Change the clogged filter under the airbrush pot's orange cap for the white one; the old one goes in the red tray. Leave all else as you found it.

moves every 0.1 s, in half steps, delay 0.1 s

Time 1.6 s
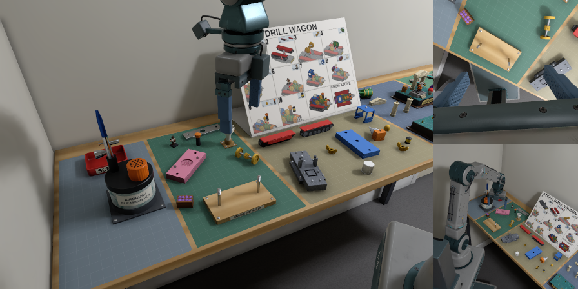C533 R508570376501600499549500587110e561468318

B527502546
B520501535
B513501523
R503500502 B506501510
hold
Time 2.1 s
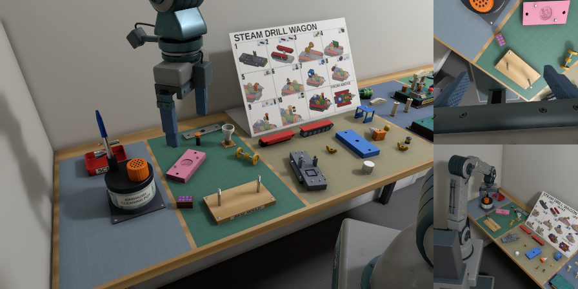C533 R486570369501600500537500593110e545468319

hold
hold
hold
R486502501500508500460 B500500500
R471504502500518500460
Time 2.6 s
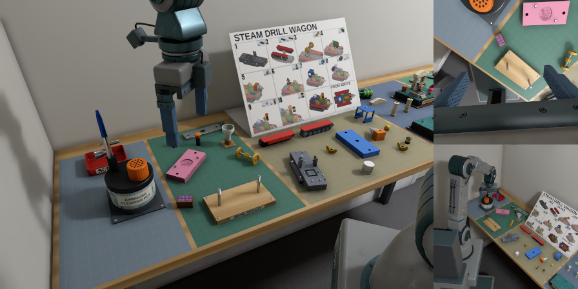C533 R487570369501600500537500593110e545468319

R456506505500540500460
R450506506500562500500
R449508505500572500500
R447508504502572501460
R449508505501572503482
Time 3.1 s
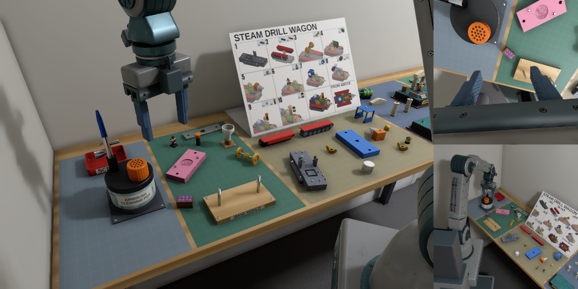C533 R475572370501600500575500566070e536472321

R449510505501570503500
R459516504500552500500
R469518501500530500500
R486512501
hold
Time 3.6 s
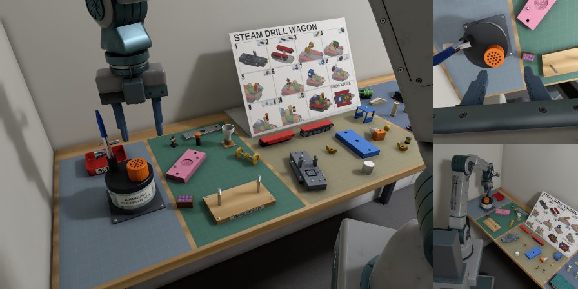C533 R464575371501600500597499525053e526476323

hold
R493504500500500500500
R484512500
R479532497
R479548497
R482558499499498502500
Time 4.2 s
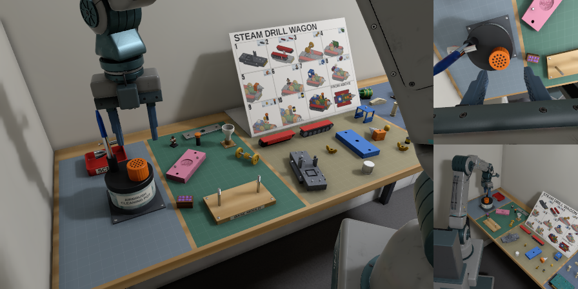C533 R461579371501600500597499525053e522478324

R488560500
R497556501
R500548500
R500534500
R500520500
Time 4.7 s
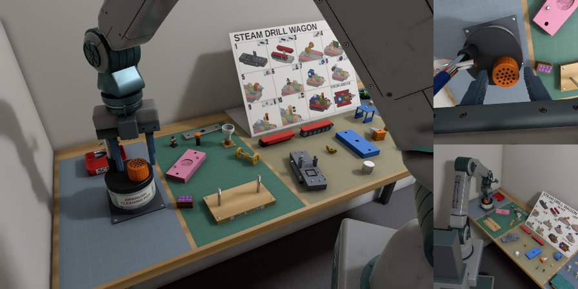C533 R459593371500600499597500526053e515484327

R501508498
hold
R500500500
R500500500500500500460
R500500500500500500460
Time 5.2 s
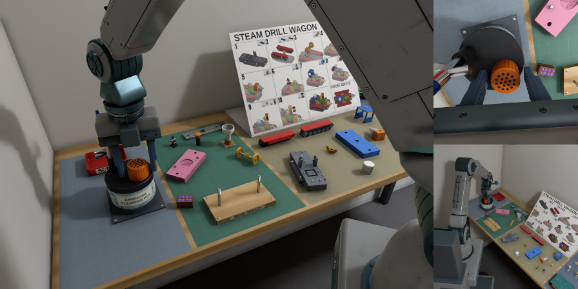C533 R459596371500600499597500526053e514485328

R500500500500500500460
R500500500500500500490
R500500500500500500490
R500500500500500500490
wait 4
R500500500500474500500
R500500500501446498500
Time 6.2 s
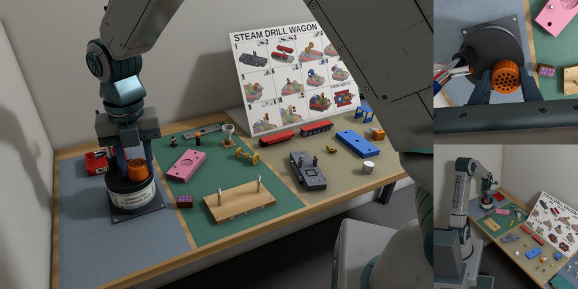C533 R459596371500600499596500527039e514485328

R502500501503418499500
R502498501502398501500
R502498501503388499500
R502498501503386499500
R502500501503388499500
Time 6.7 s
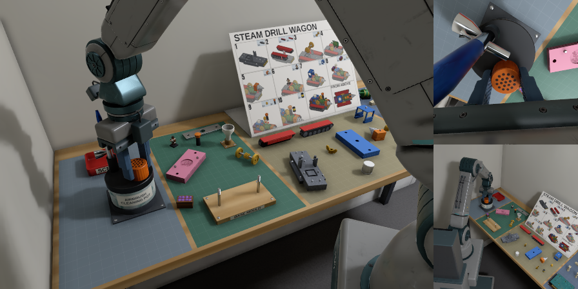C533 R459596371500600499544501590039e518484333

R502500501503388499500
R502500501503388499500
R502500501502392501500
R502500501502422501500
R502500501502462501510
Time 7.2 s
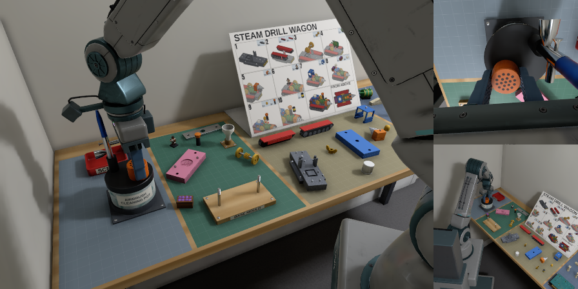C533 R459596371500600499449501586039e522485340

R502500501502508501500
R500500500502546501500
R498500499502580501500
R500498500500602500500
R500498500500610500500
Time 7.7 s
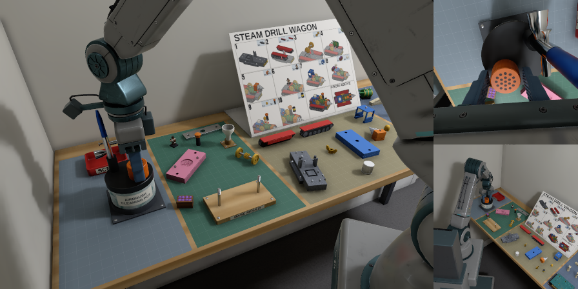C533 R459596371500600500479500598049e521484339

R500500500500612500500
R498500499499612502500
R500500500499612502500
R500500500500614500500
R500500500498608499500
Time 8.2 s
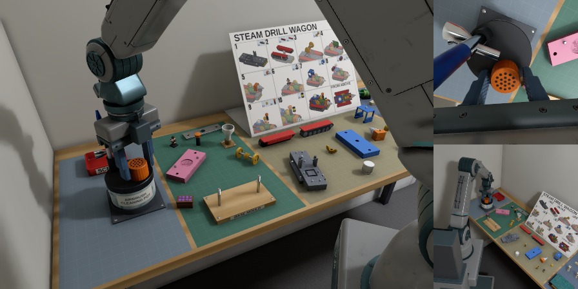C533 R459596371500600500573500569049e517484331

R500500500500576500500
R502500501500538500460
R500500500500492500460
R500500500500454500460
R500500500500420500490
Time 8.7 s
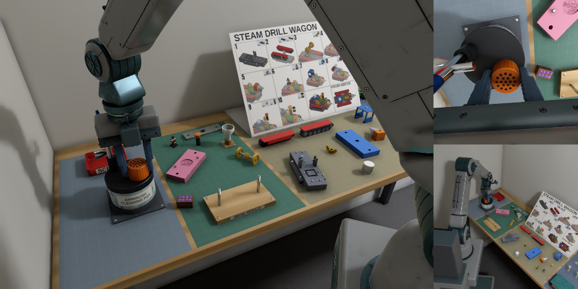C533 R459596371500600500593500537039e514484328

R500500500500398500490
R502500501500388500490
R502500501500388500500
R502500501500388500500
R502500501503386499500
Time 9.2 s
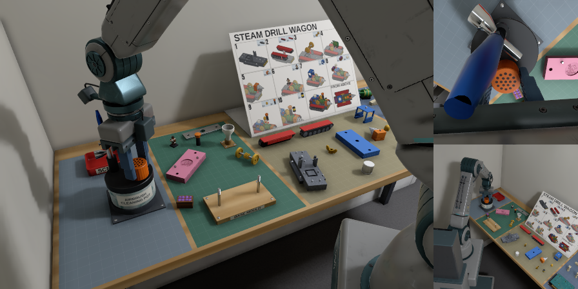C533 R459596371500600500525500597039e519484334

R502500501503386499500
R502500501502394501500
R502500501502424501500
R502500501503462499510
R502500501502508501500
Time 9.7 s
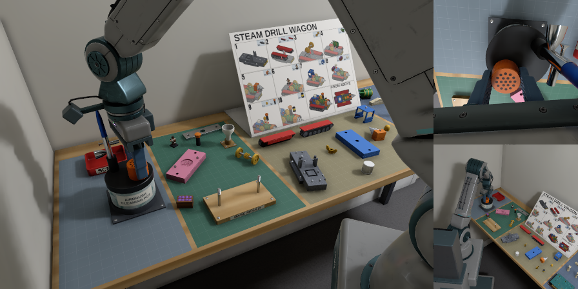C533 R459595371500600499443501582039e523485341

R500500500502546501500
R500500500500580500500
R498500499500602500500
R500500500500610500500
R500498500499612502500
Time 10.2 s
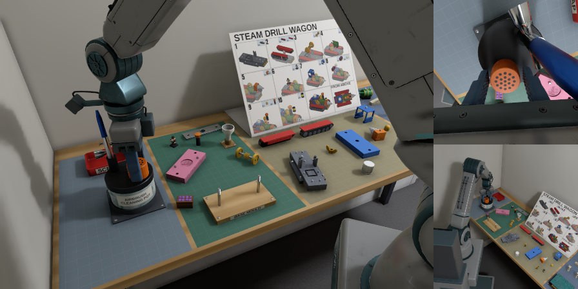C533 R459596371500600500500500600049e521484337

R500500500499612502500
R500500500500612500500
R498500499498612499500
R498500499500608500500
R500500500500578500500
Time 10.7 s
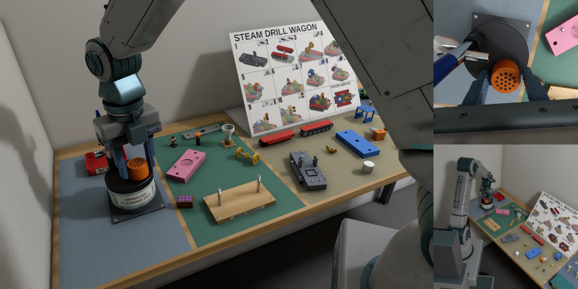C533 R459595371500600500585500553049e516484330

R500500500500538500460
R502500501500492500460
R500500500500454500460
R500500500500420500490
R502500501500398500490
